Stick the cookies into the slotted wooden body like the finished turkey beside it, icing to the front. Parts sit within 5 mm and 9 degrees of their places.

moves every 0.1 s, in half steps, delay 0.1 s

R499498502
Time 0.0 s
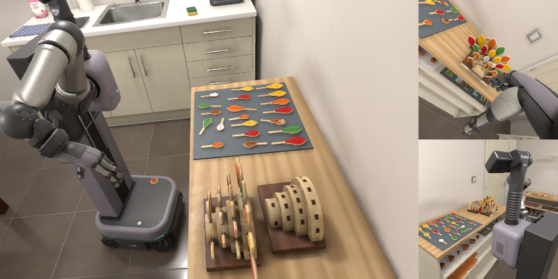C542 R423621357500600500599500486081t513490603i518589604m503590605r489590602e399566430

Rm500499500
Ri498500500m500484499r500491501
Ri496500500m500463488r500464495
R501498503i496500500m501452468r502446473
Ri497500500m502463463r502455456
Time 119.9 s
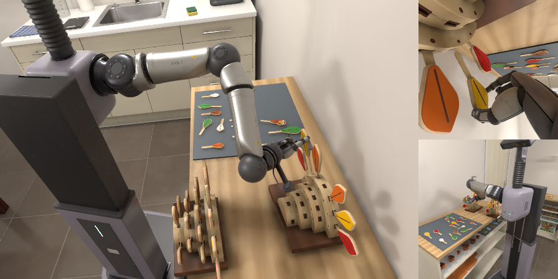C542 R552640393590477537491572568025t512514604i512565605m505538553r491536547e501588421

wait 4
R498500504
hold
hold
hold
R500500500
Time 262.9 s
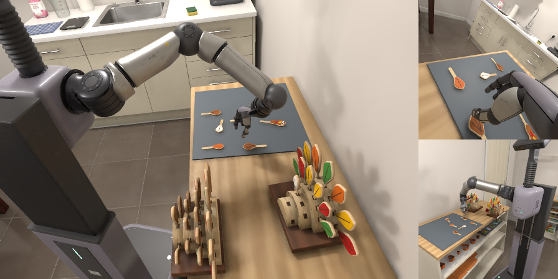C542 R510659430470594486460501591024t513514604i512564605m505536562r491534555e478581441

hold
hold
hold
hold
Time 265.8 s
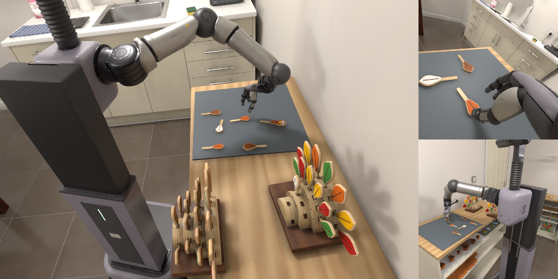C542 R520661469469594486459500591024t513514604i512564605m505536562r491534555e488583479

hold
R497532501
R497564501
R497574501
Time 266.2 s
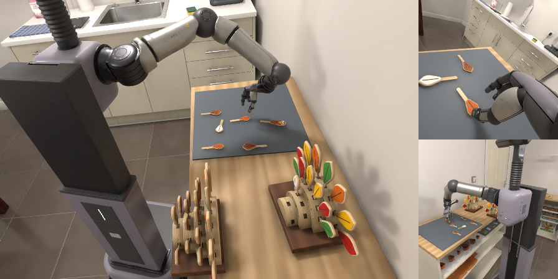C542 R520664469469594486459500591024t513514604i512564605m505536562r491534555e489585478

R500560500
R498540499
R498524499
R497514501
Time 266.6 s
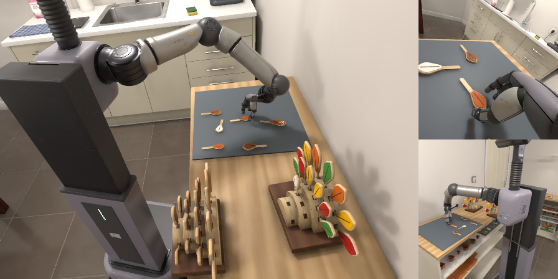C542 R520673469468594486459500591024t513514604i512564605m505536562r491534555e491591477

hold
hold
hold
Rt500505500i500495500
R498500499
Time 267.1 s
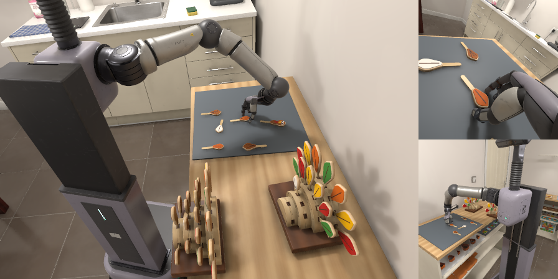C542 R520675469469594486459500591024t513514604i512564605m505536562r491534555e491591477

Ri500495500
Rt499504500i500495500
Rt499504500i500495500
Ri500494500
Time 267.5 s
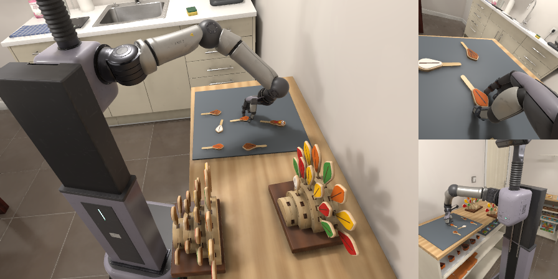C542 R520675469469594486459500591017t513519604i512559606m506536562r491534555e491591477

Rt500502499i501497499
Rt500506499i501493498m500500499r500500499
Rt501510498i502489497m500500497r500500497
Ri501490498
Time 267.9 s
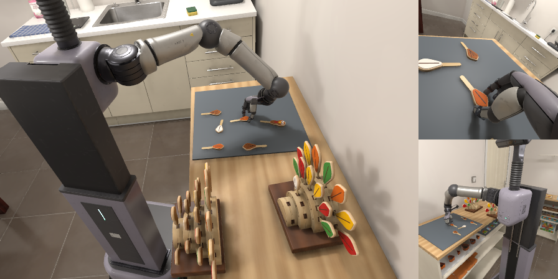C542 R520675469469594486459500591015t513519604i513557605m506537562r491534555e491591477

Rt500511498m500500497
Rm500500497r500500498
Rt500512497i501489497r500500498
Rt501512497m500500497r500500498
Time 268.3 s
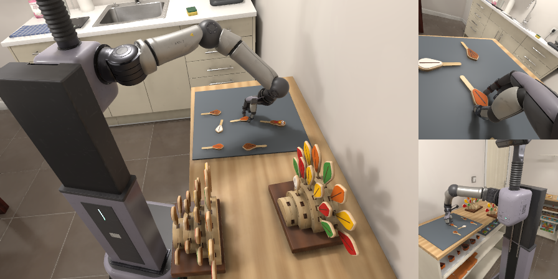C542 R520675469469594486459500591014t513520604i513557605m506537558r491534552e491591477

Rr500500498
hold
R497498501i502489497m500500498r500501498
R497494501
R497486501
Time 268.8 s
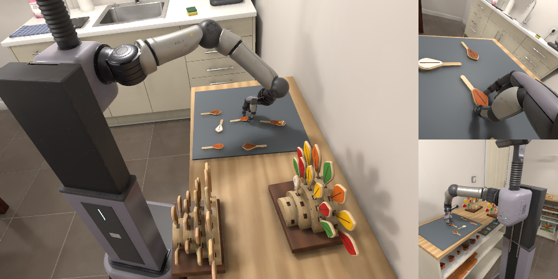C542 R520675469469594486460500591014t513520604i513557605m506537554r491534549e491591477

R498474499t500508498i501492498m500501499r500501499
R498464499t500504499i501495499
R498454499m500500501r500501500
R496448498499500497500t500505499r500500501
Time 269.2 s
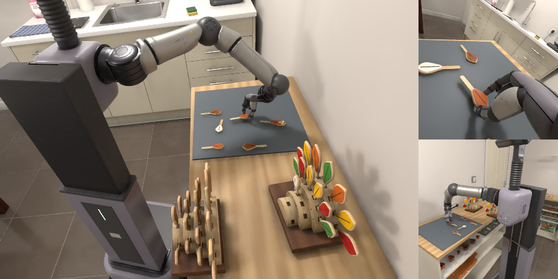C542 R520670469469594486459500591015t513519604i513557605m506537554r491535548e490588478

R495450484495494488500m500500502
R492456467492488476500t500507499
R490462448486482462500r500500501
R490466435482476451500t501508499i501494499
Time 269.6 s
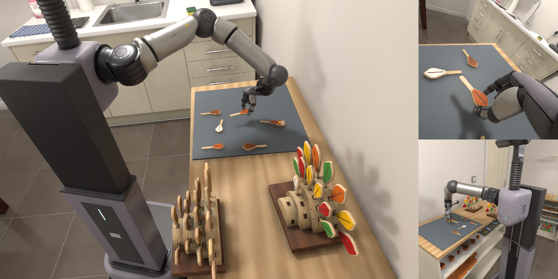C542 R520663465480596482456508589015t513520604i513557605m506537555r491535549e486581482

R489468423481474444500t501509498i501492498m500500499r500500499
R489468411480472441500t501509498i501491498e456454534
R489470401479472440500t501510498i501489497m500500498r500501498
R490470390478472442500t501511498i501488497
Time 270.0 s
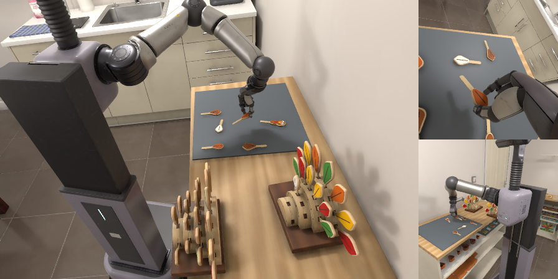C542 R520658451514595471450532580014t513520604i513557605m506537554r491536548e479574488

R494472383478470442500
R495474377478470442500
R498476374478470442500
R499478372478472442500
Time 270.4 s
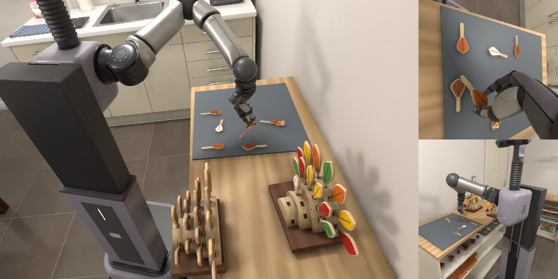C542 R520654432549581466453557567014t513520605i512557605m506537553r491536547e478570487

R504480372478472442500
R506484371478472442500
R512488374477470439500
R517492377477470439500
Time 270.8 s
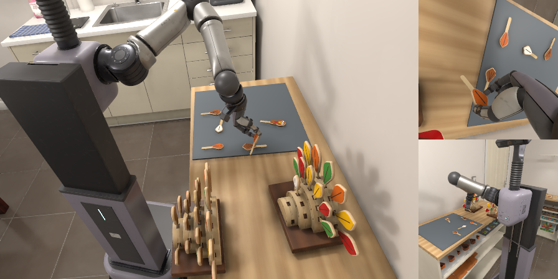C542 R523651411576557468465577553014t513520605i512557605m506537553r491536547e485570477

R524496385477470439500
R529500389478472442500
R537506400480476447500
R544510408484480456500
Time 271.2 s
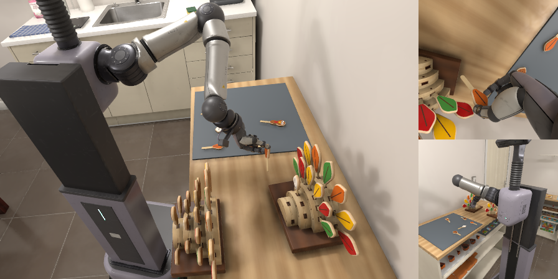C542 R528650393594526476485591540014t513520605i512557605m506537553r491536547e495578460

R548514428488488471500
R547516447
R539514471496498494500
R530512484t501508498i501493498m500501499
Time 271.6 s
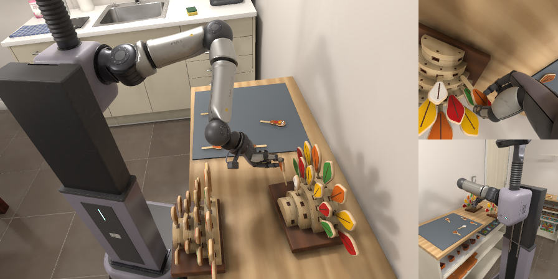C542 R536652383597513481495594534014t513520605i512557605m506537553r491536547e498584449

R519508494t501505499i501496499m499500500
Rt500505499m500500501r500499501
Ri501495499m500499502r500499502
Rm500500502
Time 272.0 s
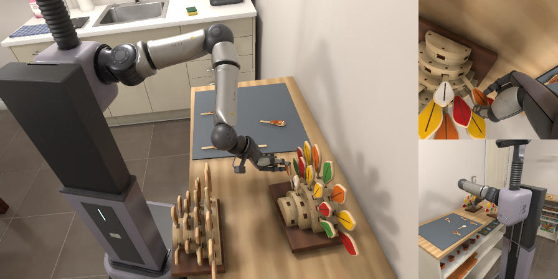C542 R538653382597512481495594534015t514520604i513558605m505537554r491536548e498584447

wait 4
R498498504
hold
hold
hold
R499500502500498500500
R500502500
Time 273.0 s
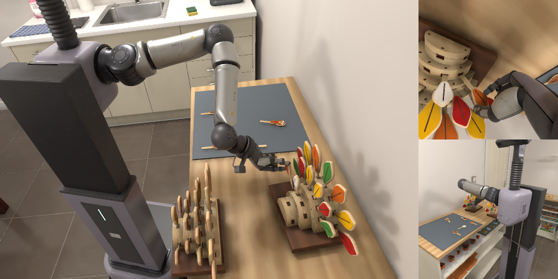C542 R538653382597512481495594534015t513520604i513558605m505537555r491535549e498584448

R500504496
R501506494
hold
R499502497501500498500
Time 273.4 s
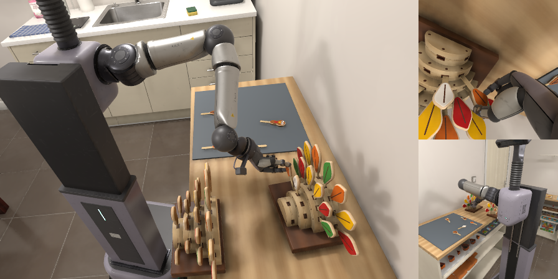C542 R539654382598512482495594534015t513520604i513558605m505537555r491535549e498585446

hold
hold
hold
R498504495
R499510488499502502500
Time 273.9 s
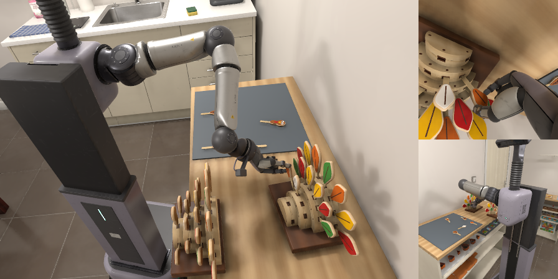C542 R539655381598512482495594535015t513520604i513558605m505537555r491535549e499586446

R500516482
R501516480
R501512485
R501508489t500504499i500496499m500500501
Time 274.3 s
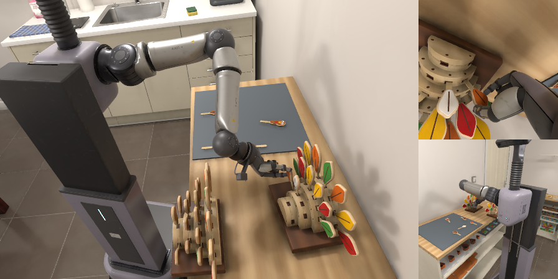C542 R539657378597513481495594535015t513520604i513558605m505537555r491535549e499587443

Rt500501500i500499500
R497502501t500499500i500501500m500500499
Rt500498500i500502500m500500499
Rt500497500i500503500
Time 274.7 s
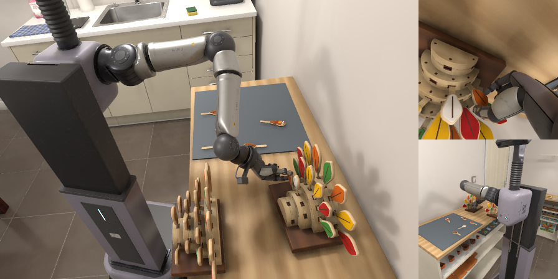C542 R539658377597513481495594535017t513519605i513559605m505537555r491535549e499588442

Rt500496500i500504500
R499498502t500496500i500505500m500499504r500499503
Rm500500505r500499504
Rm500499506r500499504
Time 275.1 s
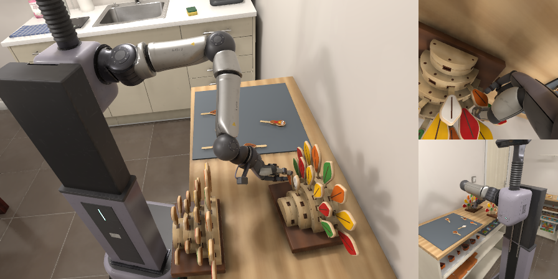C542 R539658377597513481495594535022t513515605i512564605m505537557r491535551e499588442

Rm500500504r500499503
Rr500500502
R497496505r500500502
R494492508m500500501
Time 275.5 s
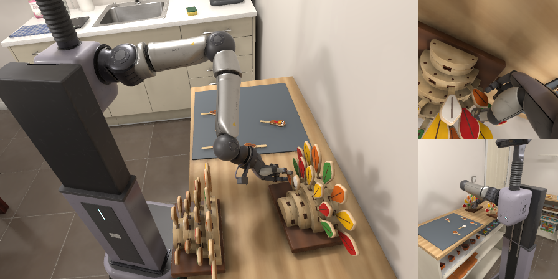C542 R539658378597513481495594535024t513514605i512565605m505537562r491534555e499588442

R486490511
R476484512
R470472516
R464460522
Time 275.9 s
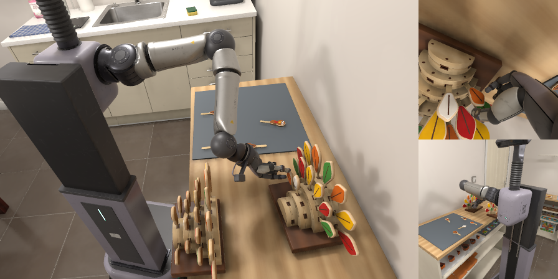C542 R536656379597513481495594535024t513514605i512565605m505536562r491534555e499587444

R456450543499500502500e493468550
R448450568499502506500i500499500e486458573
R443462596501508516500e473442603
R442478616504514529500
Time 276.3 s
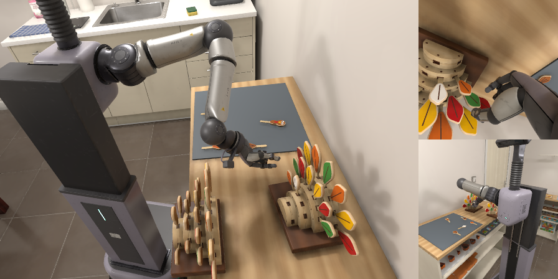C542 R529649388597516479492594534024t513514605i513565605m505536562r491534555e497581455

R444494629506518541500
R445506631505522547500
R445510631504522549500
R445512631505522547500
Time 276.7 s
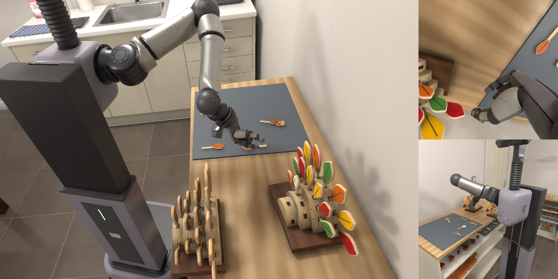C542 R520650409587539470475588539024t513514605i513564605m505536562r491534555e486571477

R445512631504520545500e393440596
R445510631504518542500
R448508630503518539500
R449508629504518538500
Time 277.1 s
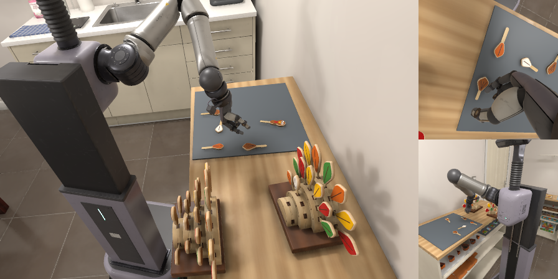C542 R511653430572559463459579545024t513514605i513564605m505536562r491534555e468562491

R449506629504518538500
R449506629504518538500
R449506629504518538500
R450506631504518536500
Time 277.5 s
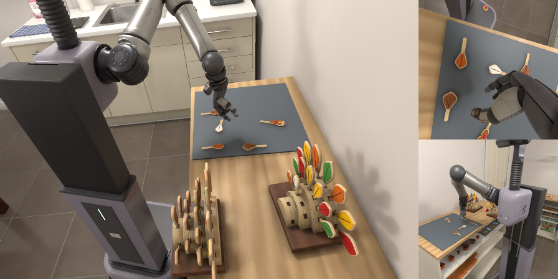C542 R503654450554573458448569551024t513514605i513564605m505536562r491534555e453558498

R450508631504518536500
R450506631504518536500
R451506630504518536500
R451504630504518538500
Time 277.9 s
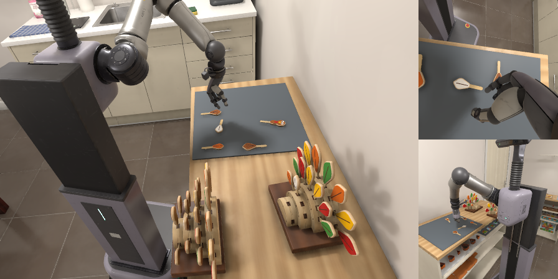C542 R495656472535582455441556557024t513514605i513564605m505536562r491534555e443561503

R452504631504518538500
R451502632504518538500
R454502631504518536500
R456502632504518536500
